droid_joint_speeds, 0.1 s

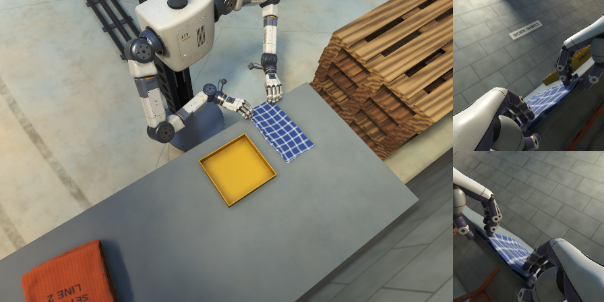R joints 38 22 -99 113 -48 -76 92, 427 70 801, 66 25 -71, 66 26 70, 27, tips 15 25 124, 21 67 125, 4 69 125, -13 66 122, -27 68 109. L joints 0 69 -46 114 63 21 -14, 448 212 800, 55 -44 -71, -55 45 -71, 24, tips 15 -28 124, 21 -66 125, 4 -68 125, -13 -66 122, -27 -67 109. Torso joints 662. Base. Camera 878 -531 2006, -28 29 -91, 68 73 2

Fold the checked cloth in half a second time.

[0.00, 0.00, 0.00, 0.00, 0.00, 0.00, 0.00, 0.71, 0.000, 0.000, 0.000, 0.000, 0.000, 0.000, 0.000, 0.000, 0.000, 0.000, 0.000, 0.000, 0.000, 0.000, 0.000, 0.00, 0.00, 0.00, 0.00, -0.01, 0.00, 0.01, 0.73, -0.006, 0.066, 0.017, 0.002, -0.042, 0.011, 0.000, -0.020, 0.007, 0.000, -0.027, 0.000, 0.000, -0.026, 0.000, 0.000, 0.000, 0.000, 0.00]
